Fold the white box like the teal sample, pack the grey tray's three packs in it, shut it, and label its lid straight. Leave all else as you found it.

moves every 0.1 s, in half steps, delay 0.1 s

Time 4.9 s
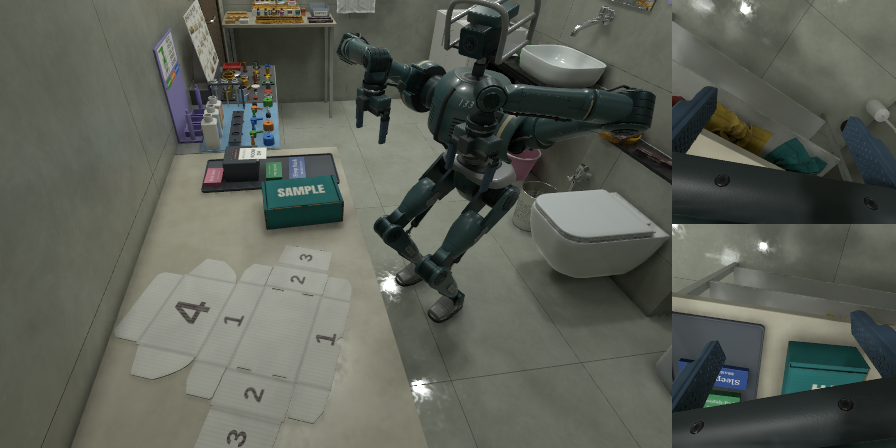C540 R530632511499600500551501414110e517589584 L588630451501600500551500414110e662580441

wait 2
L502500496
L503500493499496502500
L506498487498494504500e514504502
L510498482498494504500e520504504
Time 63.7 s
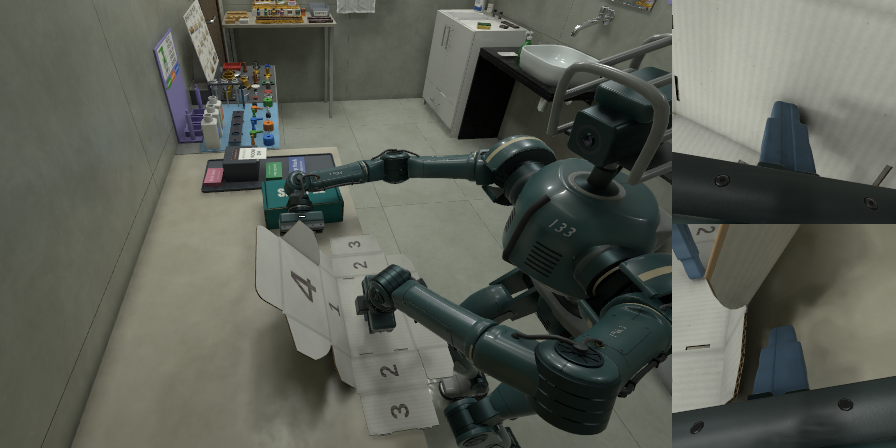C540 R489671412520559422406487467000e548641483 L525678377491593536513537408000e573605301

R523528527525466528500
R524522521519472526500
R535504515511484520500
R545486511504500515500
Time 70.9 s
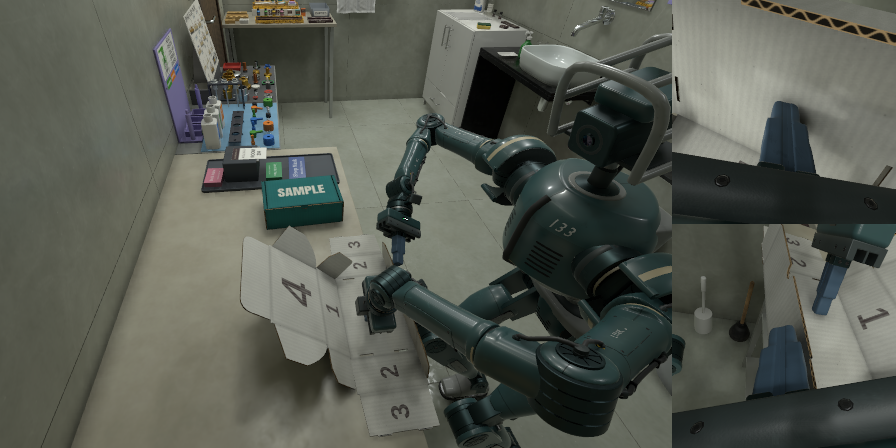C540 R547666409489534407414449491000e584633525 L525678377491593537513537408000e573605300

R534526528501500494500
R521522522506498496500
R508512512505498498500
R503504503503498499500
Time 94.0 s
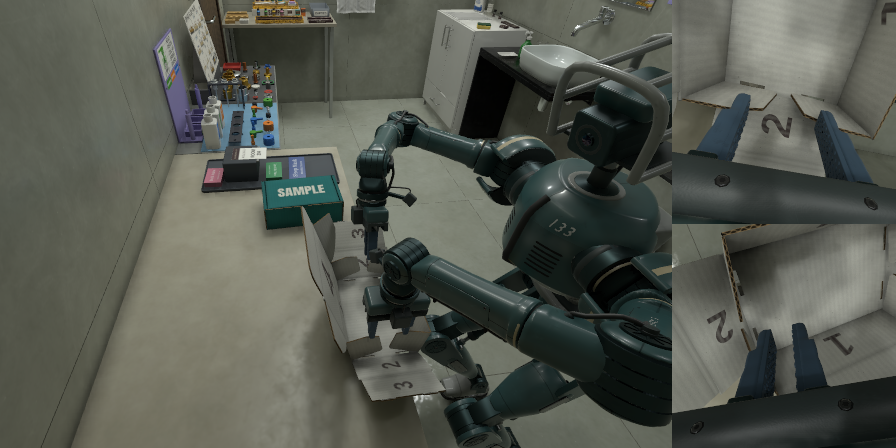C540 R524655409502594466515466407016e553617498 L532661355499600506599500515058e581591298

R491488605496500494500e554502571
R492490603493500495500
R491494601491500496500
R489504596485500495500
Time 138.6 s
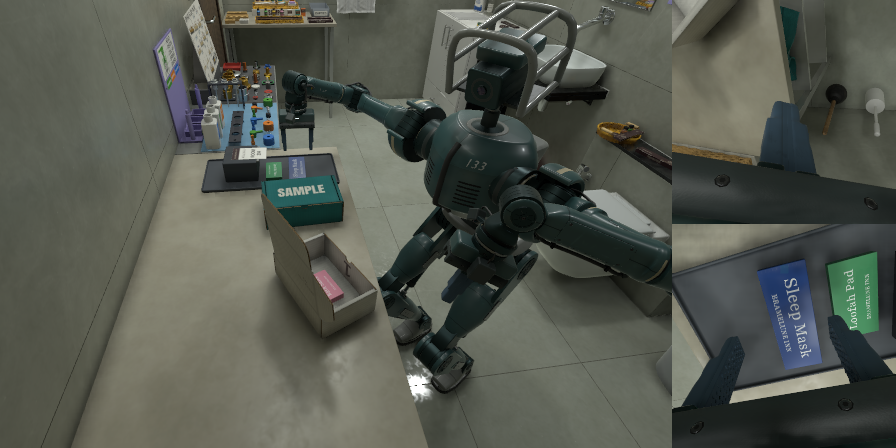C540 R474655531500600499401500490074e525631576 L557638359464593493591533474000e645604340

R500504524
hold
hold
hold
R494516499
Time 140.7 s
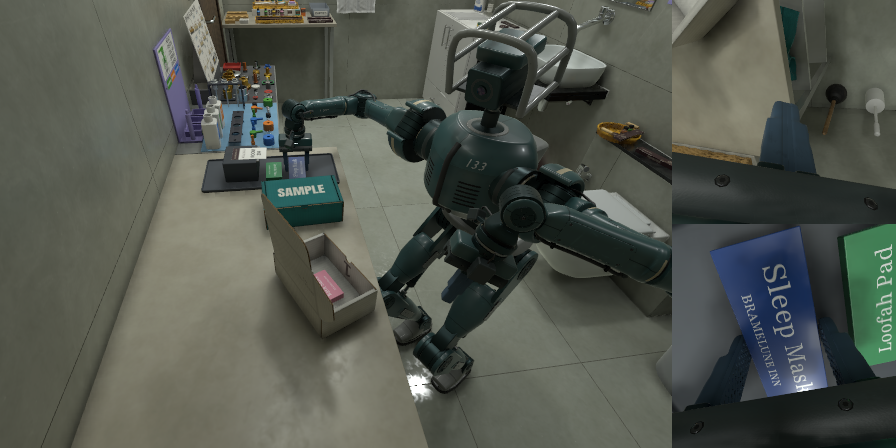C540 R471679534500600500400500490058e531635578 L557638359464593493591533474000e645604340

R500500500500500500497
hold
R500500500500500500497
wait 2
R500484500500500500497
R500464500
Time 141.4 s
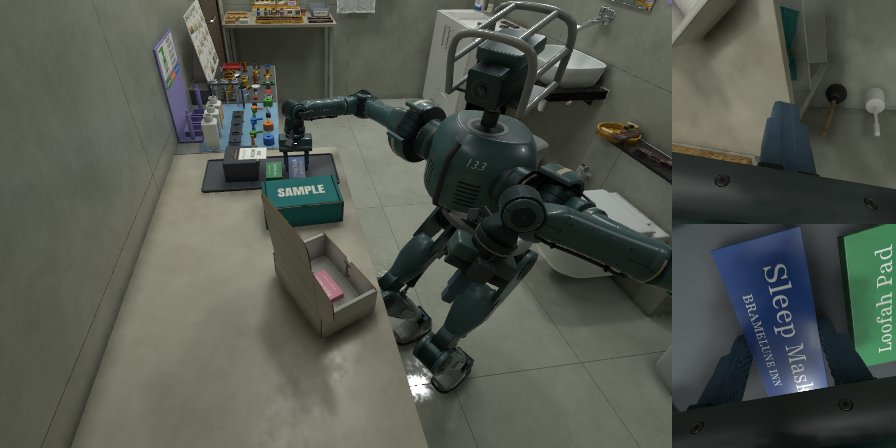C540 R471676534500600500400500490057e531635578 L557638359464593493591533474000e645604340

R500436500
R500418500
R502416496
R504426486500498500500
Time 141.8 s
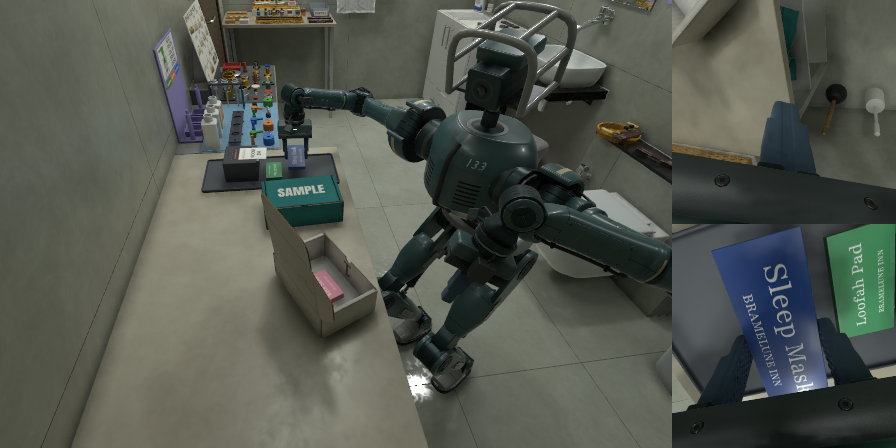C540 R471660534500600500400500491057e527632577 L557638359464593493591533474000e645604340

R507454464500496500500
R512478438500494500500
R515494415500492500500
R519500401500490500500
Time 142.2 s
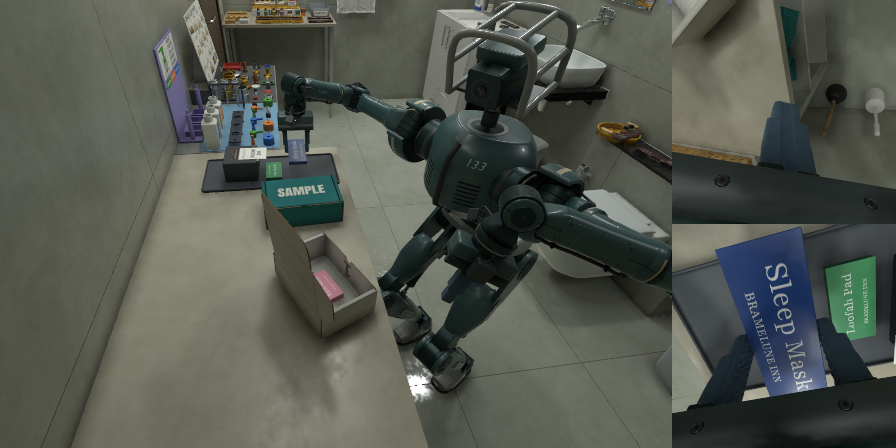C540 R473655522500600500401500486057e521626574 L557638359464593493591533474000e645604340

R521502396501488498500
R522502394501490498500e451446457
R522500394500490500500
R519498395497490501500
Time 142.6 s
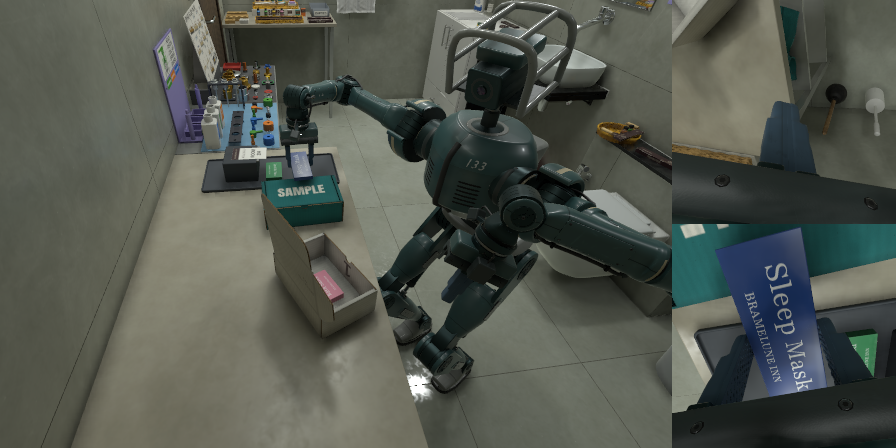C540 R478655496500600501403500477057e510615565 L557638359464593493591533474000e645604340

R519502395498490499500
R519500395498490499500
R519500395498488499500
R519500395500488500500e459456414
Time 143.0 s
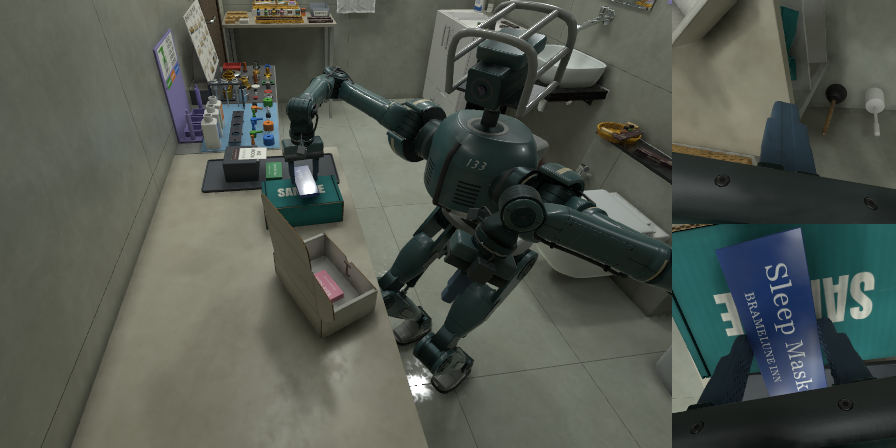C540 R482656477500600500404500471057e500605550 L557638359464593493591533474000e645604340

R519500395499490502500e464460408
R519500395497490501500e471464407
R519500395498490499500
R519500397500490500500
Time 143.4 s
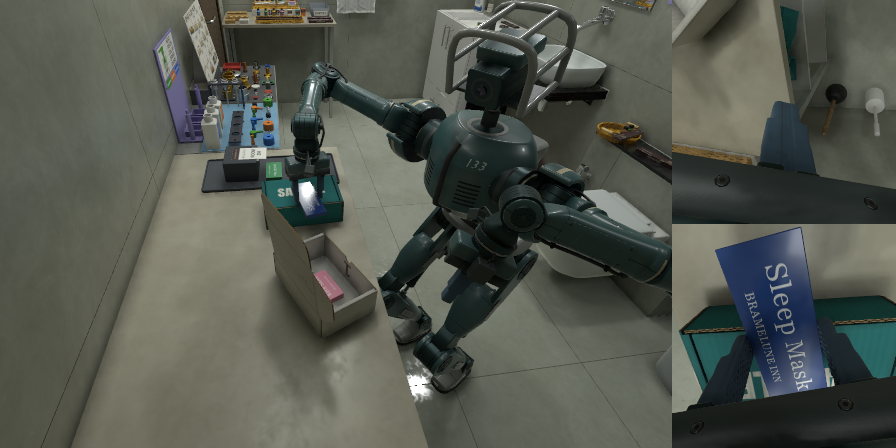C540 R487656451500600501407500462057e493597529 L557638359464593493591533474000e645604340

R518500394500488500500
R518500394497488501500
R519500395497490501500e500490400
R519500395498490499500e507492398
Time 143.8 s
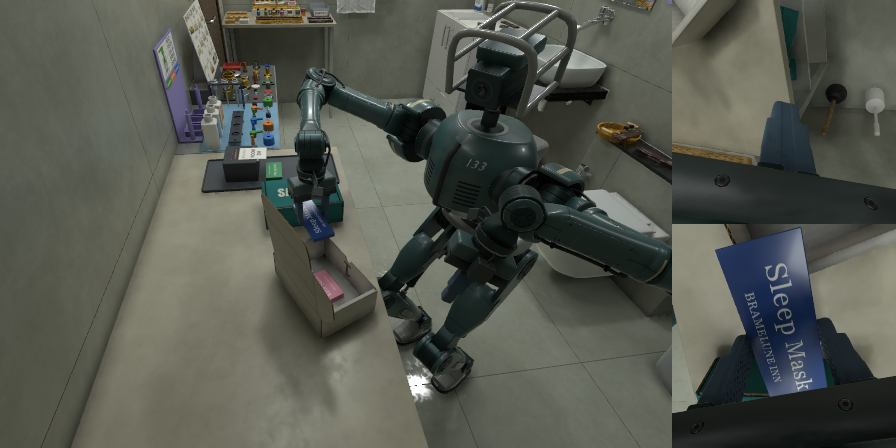C540 R491656429500600500411500455057e491595506 L557638359464593493591533474000e645604340

R519500395500490500500
R519500397499490502500
R519500401497490501500
R518500409498490499500
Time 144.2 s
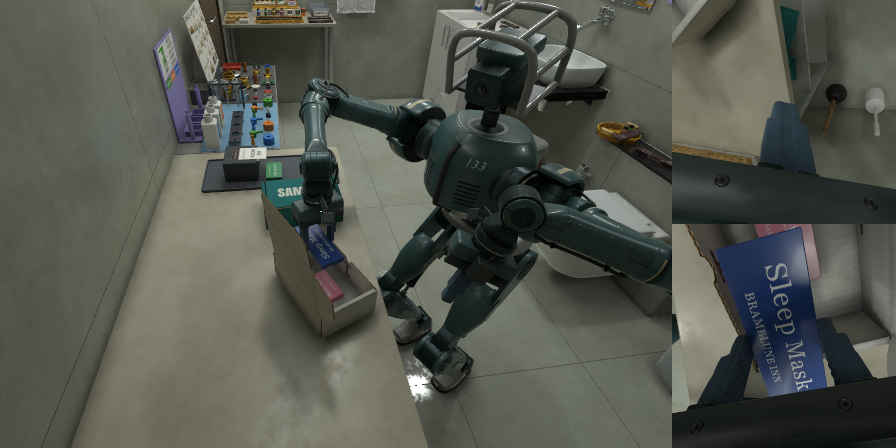C540 R495656407500600500414500448057e495596484 L557638359464593493591533474000e645604340

R512500431500492500500
R507500453
R503500477497498501500
hold
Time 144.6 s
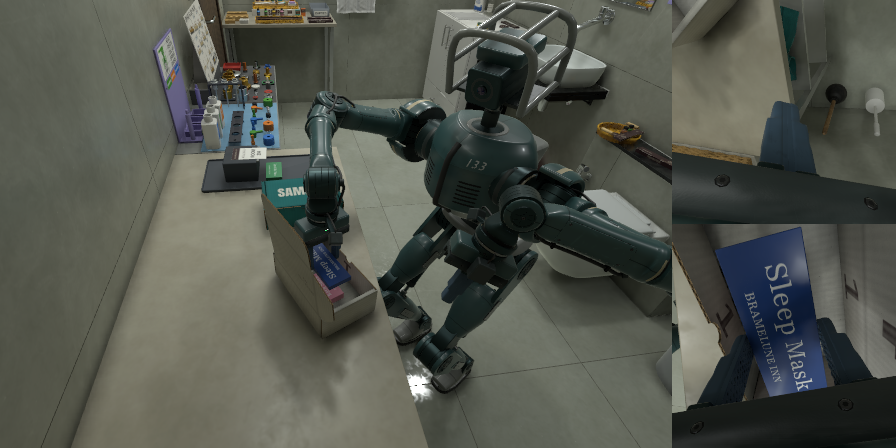C540 R497656398500600500416500446057e499598473 L557638359464593493591533474000e645604340

hold
hold
hold
R500512500
R500526500
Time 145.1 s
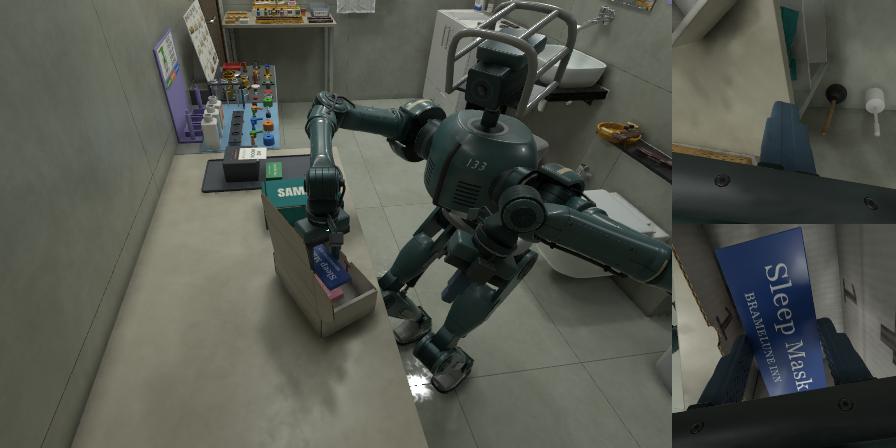C540 R497658398500600499416500446057e498598474 L557638359464593493591533474000e645604340

R503540499
R503548499
R505554498
R505552498500502500500
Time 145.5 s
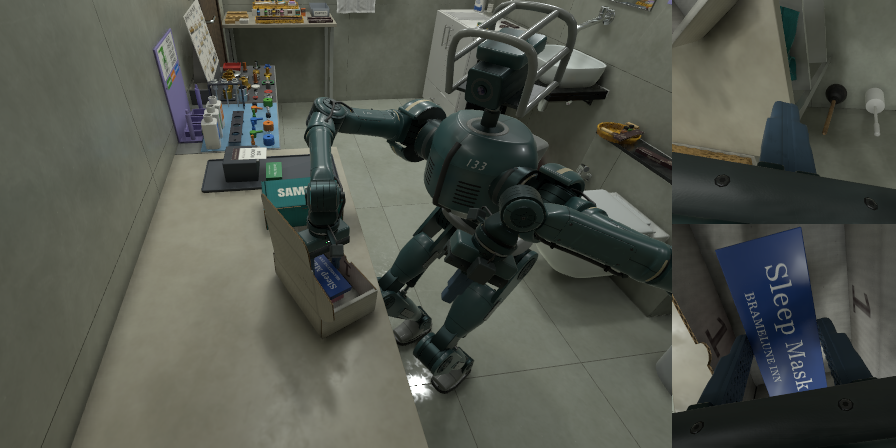C540 R498668398500600499416500446057e497603473 L557638359464593493591533474000e645604340

R503544497
R503532499500500500512e501508494
R503516499
R500504500
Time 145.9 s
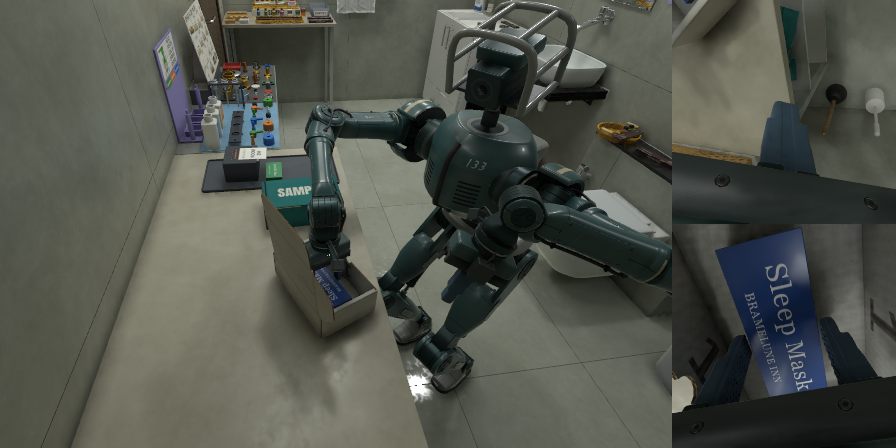C540 R498674398500600499416500446069e497605472 L557638359464593493591533474000e645604340

hold
hold
hold
R500484500
R500466500
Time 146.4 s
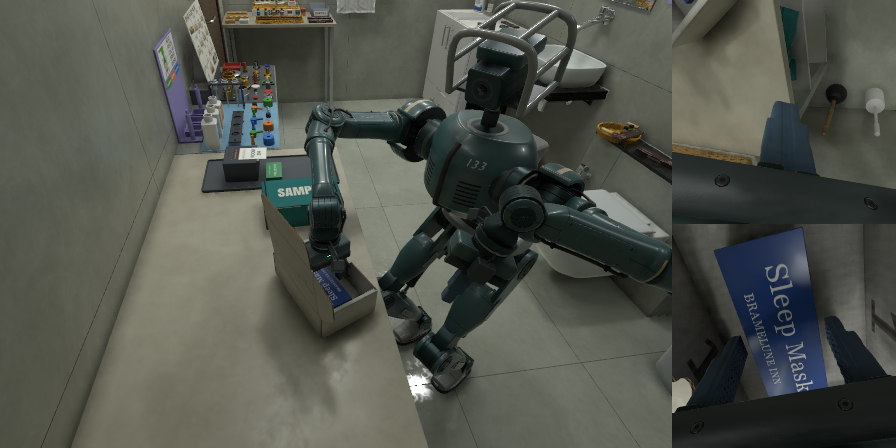C540 R498673398500600499416500446069e497605472 L557638359464593493591533474000e645604340

R500440500
R498426504500500500540
R496428509500500500540
R490446522500496500538
